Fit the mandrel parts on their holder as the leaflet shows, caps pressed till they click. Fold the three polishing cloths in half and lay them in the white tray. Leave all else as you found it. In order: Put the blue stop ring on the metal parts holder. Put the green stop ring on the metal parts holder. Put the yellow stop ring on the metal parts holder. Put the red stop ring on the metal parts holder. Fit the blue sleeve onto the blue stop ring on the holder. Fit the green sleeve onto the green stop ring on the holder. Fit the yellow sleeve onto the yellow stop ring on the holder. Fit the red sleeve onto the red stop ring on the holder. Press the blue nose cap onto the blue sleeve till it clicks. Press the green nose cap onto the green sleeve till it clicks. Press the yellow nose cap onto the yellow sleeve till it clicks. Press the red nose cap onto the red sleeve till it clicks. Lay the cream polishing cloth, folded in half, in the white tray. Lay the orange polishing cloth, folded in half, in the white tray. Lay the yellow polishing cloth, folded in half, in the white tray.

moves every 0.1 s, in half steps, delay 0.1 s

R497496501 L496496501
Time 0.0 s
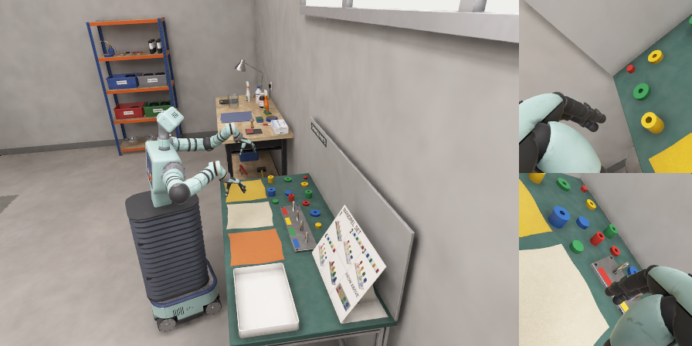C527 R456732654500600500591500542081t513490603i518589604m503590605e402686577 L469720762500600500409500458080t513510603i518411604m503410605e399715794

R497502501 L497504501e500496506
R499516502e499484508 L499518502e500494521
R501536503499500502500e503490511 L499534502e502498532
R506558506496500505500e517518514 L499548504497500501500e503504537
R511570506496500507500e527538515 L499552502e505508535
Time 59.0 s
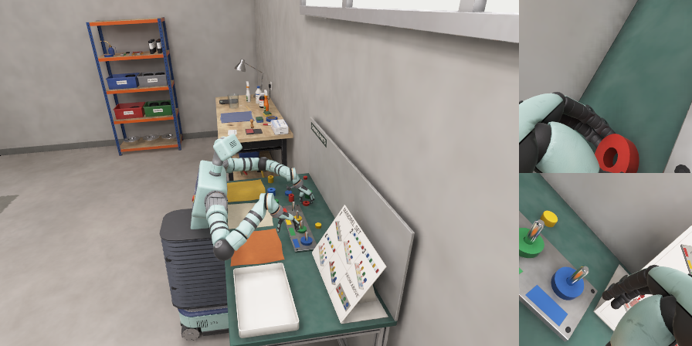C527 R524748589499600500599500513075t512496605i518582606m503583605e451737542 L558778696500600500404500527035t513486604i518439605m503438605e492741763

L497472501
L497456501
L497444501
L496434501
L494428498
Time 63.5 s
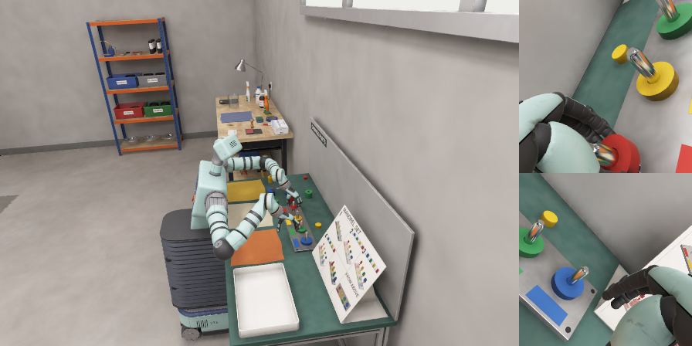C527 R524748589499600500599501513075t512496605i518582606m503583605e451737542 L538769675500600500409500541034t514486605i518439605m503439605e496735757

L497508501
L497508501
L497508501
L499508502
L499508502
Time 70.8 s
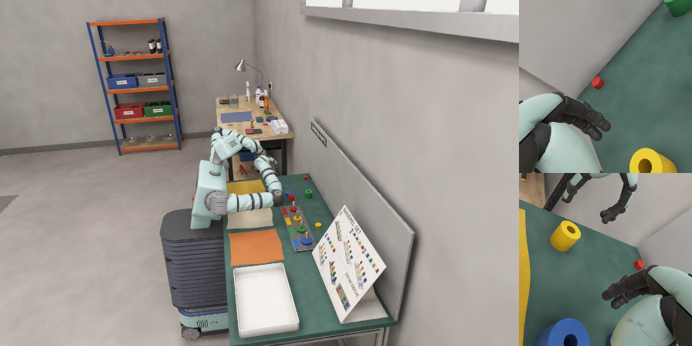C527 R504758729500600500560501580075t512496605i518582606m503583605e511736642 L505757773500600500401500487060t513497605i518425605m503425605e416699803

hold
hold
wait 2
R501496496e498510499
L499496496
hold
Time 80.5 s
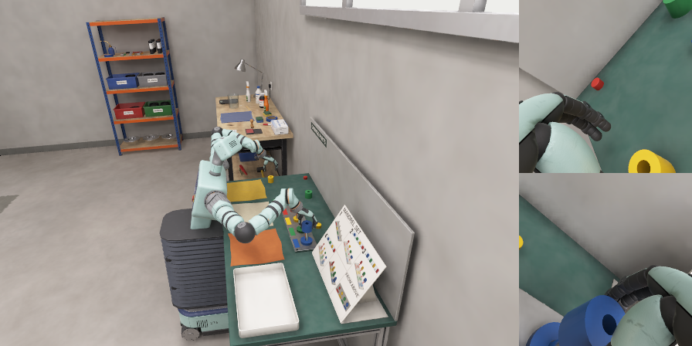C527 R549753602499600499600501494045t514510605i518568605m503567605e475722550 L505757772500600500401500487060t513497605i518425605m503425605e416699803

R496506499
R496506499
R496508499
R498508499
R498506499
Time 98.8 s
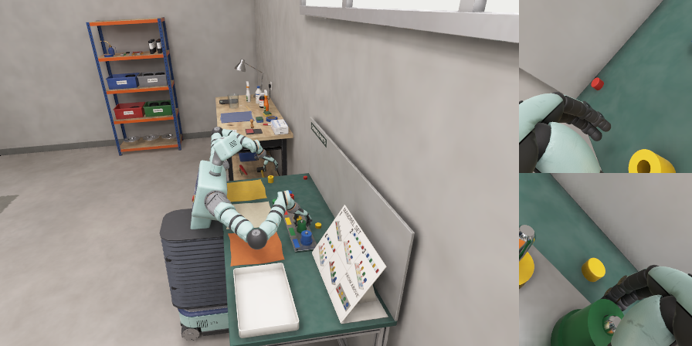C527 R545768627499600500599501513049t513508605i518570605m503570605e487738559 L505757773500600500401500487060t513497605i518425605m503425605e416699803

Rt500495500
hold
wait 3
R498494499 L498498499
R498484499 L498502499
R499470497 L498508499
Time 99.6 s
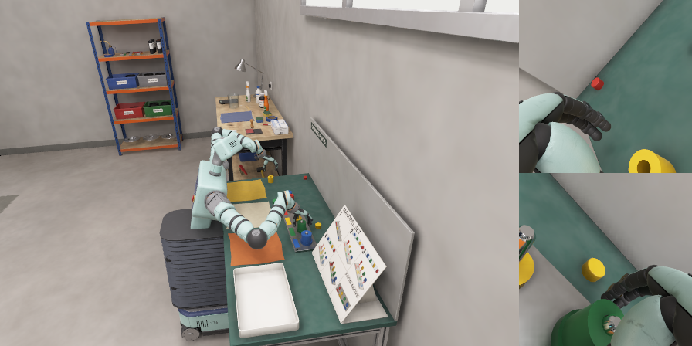C527 R545768627499600500599501513064t513501605i518577605m503577605e487738559 L505757773500600500401500487060t513497605i518425605m503425605e416699803

R497454497 L498514499
R493444496 L498518499
R481444481 L499522497
R468450462501496498500 L499526497
R456466448501494498500 L499526497
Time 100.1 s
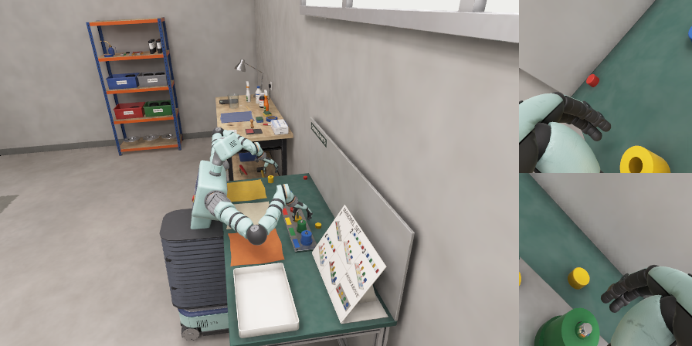C527 R543756625499600500599501513064t513501605i518578605m503577605e486730557 L505762772500600500401500487060t513497605i518425605m503425605e417700803

R450478442502494501500e422456456 L498526499
R454484447501494503500 L498522499
R460488454500496500500 L498518499
R463490459500496500500e394348508 L498518499
R462488462497494501500 L497518501
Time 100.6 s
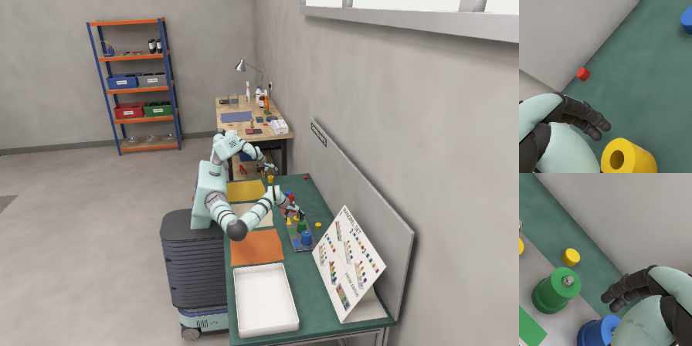C527 R531751612500600501598500518064t513501605i518578605m503577605e464714547 L505769772500600500401500487060t513497605i518425605m503425605e420703805

R462484460500494500500 L497518503
R469486465 L497514501
R480490472 L499510497
R489496482500500500500
hold
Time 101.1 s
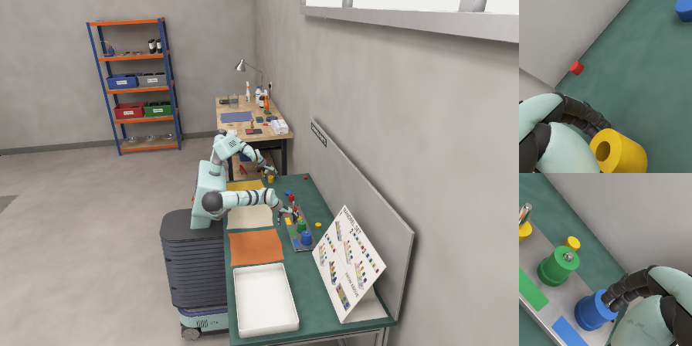C527 R523748603500600501598500522064t513501605i518578605m503577605e442685556 L505774773500600500401500487060t513497605i518425605m503425605e421704805

hold
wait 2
Lt500497500i500503500m500503500
Lt500495500i500505500m500505500
hold
Lt500495500i500505500m500505500
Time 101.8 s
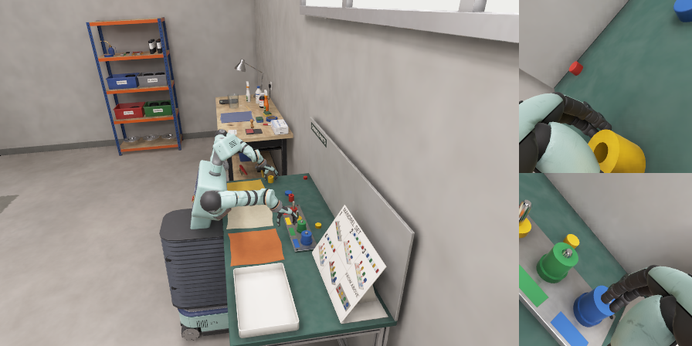C527 R523748602500600500598500522064t513501605i518578605m503577605e441685556 L505774772500600500401500487054t513495605i518428605m503428605e421704805

Lt500496500i500505500m500505500
Lt500496500i500505500m500505500
Lt500496500i500505500m500505500
Lt500496500i500505500m500505500
Lt500496500i500505500m500505500
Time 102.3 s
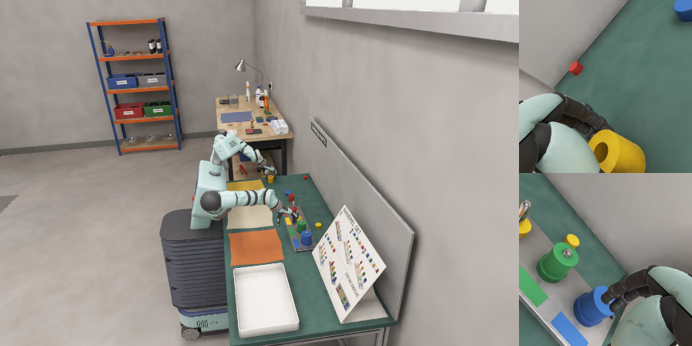C527 R523748602500600500598500522064t513501605i518578605m503577605e441685556 L505774772500600500401500487041t513489605i518435605m503435605e421704805

Lt500496500i500505500m500505500
Lt500496500i500505500m500505500
Li500502500m500501500
Lt500489498i500506498m500502499
Lt501482496i499510497m500504498
hold
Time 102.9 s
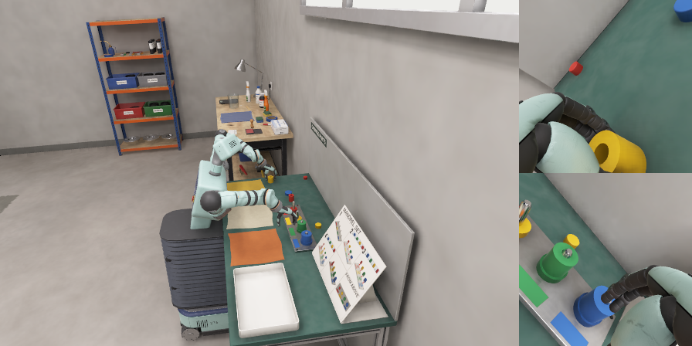C527 R523748602500600500598500522064t513501605i518578605m503577605e441685556 L505774772500600500401500487035t513486605i518439605m503439605e421704805

Lt501488498i500507499
Li500508499
hold
hold
L498482499
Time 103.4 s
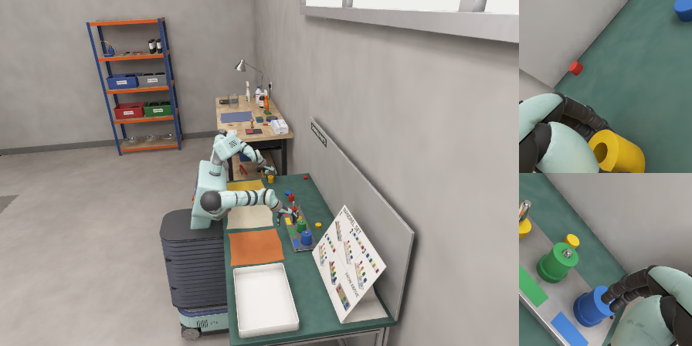C527 R523748602500600500598500522064t513501605i518578605m503577605e441685556 L505774772500600500401500487033t513485604i518439605m503439605e421704805

L498466499
L499448497
L500436494
L506436475499504502500
L514444452499510502500t501486498i499509498
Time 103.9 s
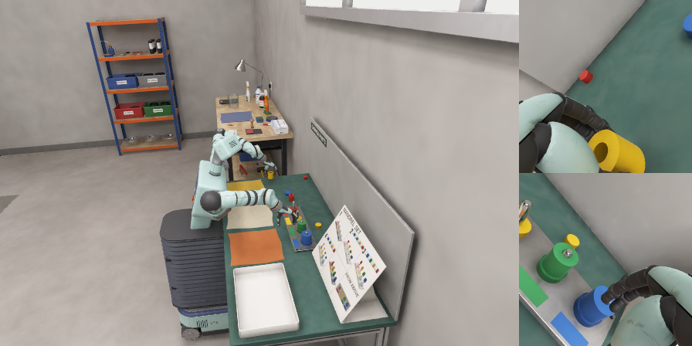C527 R523748602500600500598500522064t513501605i518578605m503577605e441685556 L505764772500600500401500487033t513485604i518439605m503439605e419701804

R498498499 L520462431500514500500t501484497i499510497m501505499
L524478419500516500500t501482496i499512497m501506499
L528486414500516500500
L526488414500516500500i500511497
L524488413499516497500m500506498
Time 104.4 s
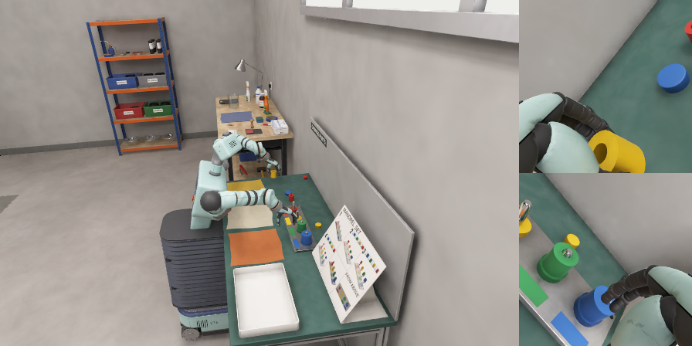C527 R523748602500600500598500522064t513501605i518578605m503577605e441685556 L511756753499600500400499499033t513485604i517440605m503439605e435712807

L524486413499516497500
L526486414500516500500
L525488416500516500500
L523488415498516499500t501485497i499509498m500505498
L523486415498516499500t502483497i499510498
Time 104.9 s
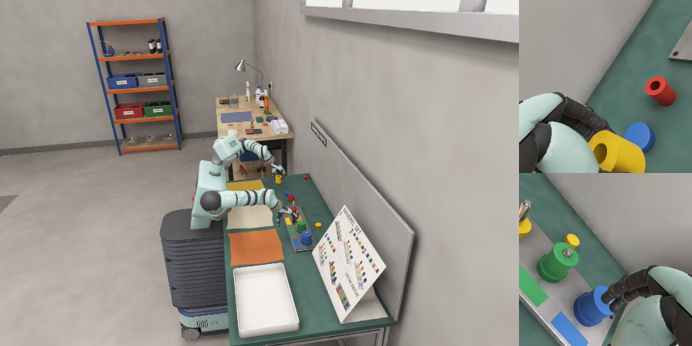C527 R523748602500600500598500522064t513501605i518578605m503577605e441685556 L518753729499600501401499514032t513485604i518440605m503439605e462720799

L525486416499518497500t502482496i499511497
L525488416499518497500
L523490415498518499500
L523492415500518500500
L525492416501514498500
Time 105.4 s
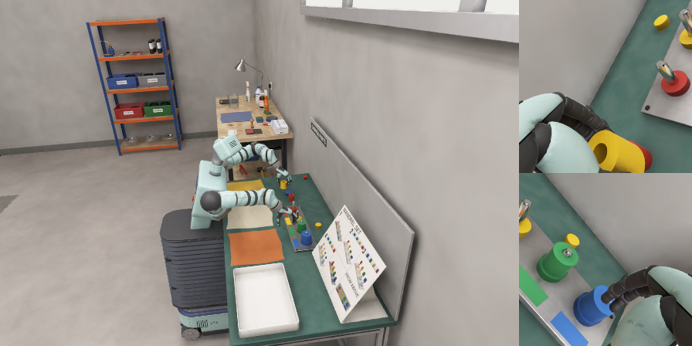C527 R523748602500600500598500522064t513501605i518578605m503577605e441685556 L525750705499600500405499531032t513485604i517440605m503439605e481722783

L525494416499512497500
L523496417498512499500
L523498417498510499500
L525500418497510497500
L525502418497510497500
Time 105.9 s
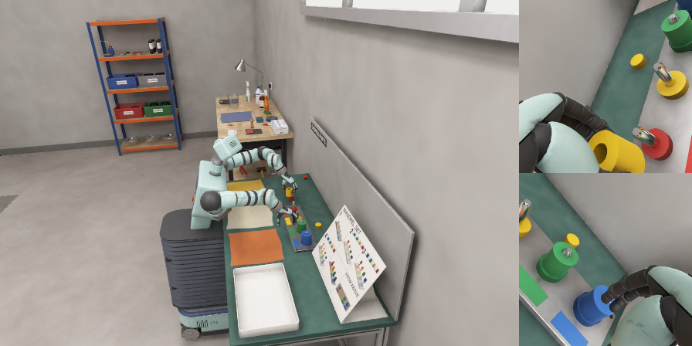C527 R523748602500600500598500522064t513501605i518578605m503577605e440684556 L532750681499600501409498542032t513485604i517440605m503439605e494722762

L525502418498510499500
L525502418498510499500
L520502426497510497500
L518500439497508497500
L514498456499506497500
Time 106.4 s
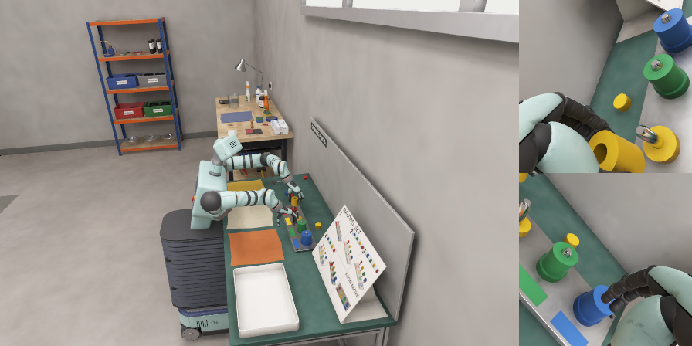C527 R523748602500600500598500522064t513501605i518578605m503577605e440684556 L538751658499600501414499551032t513485604i517440605m503439605e500724741

L509498471499504497500
L504498487
Lt501486497i500509498m501505499
L497496501t500489498i500507499m501504499
L497496501
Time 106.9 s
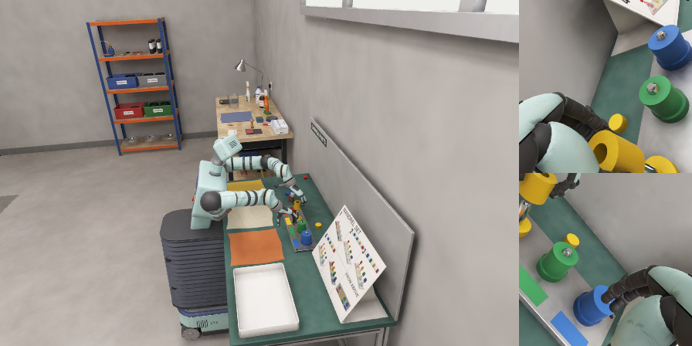C527 R523748602500600500598500522064t513501605i518578605m503577605e440684556 L541752651500600500415500553033t513485604i517440605m503439605e500724733

Lt500488498
hold
L496496505
hold
hold
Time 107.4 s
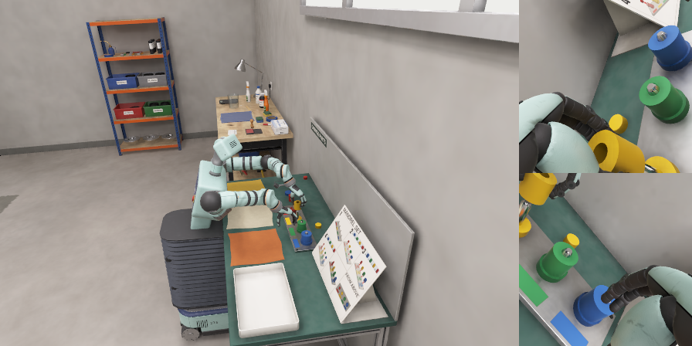C527 R523748602500600500598500522064t513501605i518578605m503577605e440684556 L541752651500600500415500553033t512485604i518439605m504439605e500724733

hold
L499500504500502500500
L499504504
L497506501
L497508501499500502500
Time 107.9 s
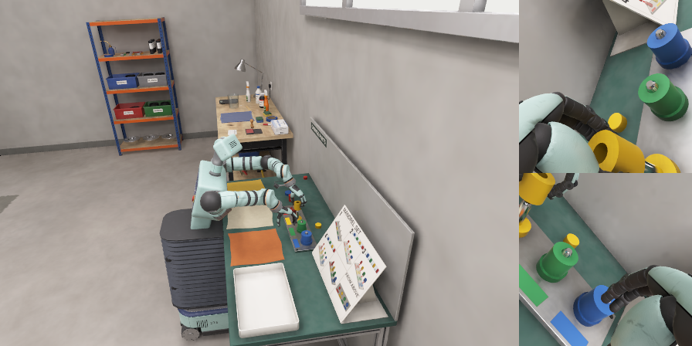C527 R523748602500600500598500522064t513501605i518578605m503577605e440684556 L541753651500600500416500554033t512485604i518439605m504439605e500725734

L497508501
L497506501t502488498
L497506501
L497508501
L497508501
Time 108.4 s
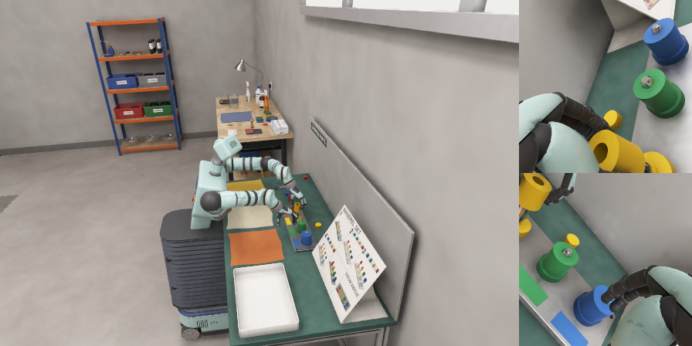C527 R523748602500600500598500522064t513501605i518578605m503577605e440684556 L541756651499600500416499554033t513485604i518439605m504439605e500727734

L497508501
L497508503
L497506503
L497506501498500499500
L496508501
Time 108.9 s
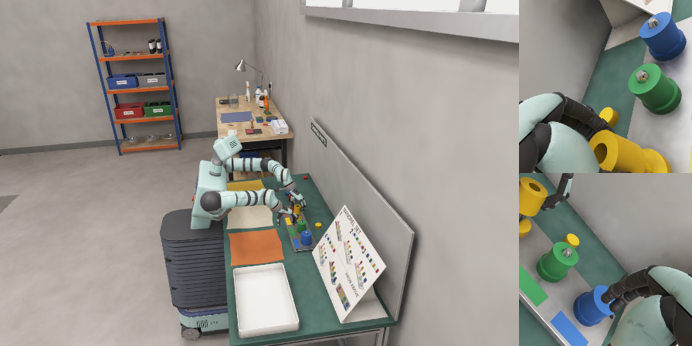C527 R523748602500600500598500522064t513501605i518578605m503577605e440684556 L541759651499600500416499554033t513485604i518439605m504439605e500728734

L496508501
L497506501
L497508501
L497508503
L497506503
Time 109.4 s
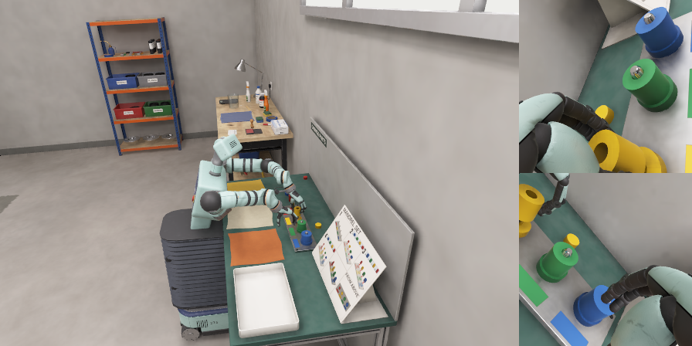C527 R523748602500600500598500522064t513501605i518578605m503577605e440684556 L541762651499600499416500554033t513485604i518439605m504439605e500731734

L497506501
L497508501
L497508501
L497508501
L497506501
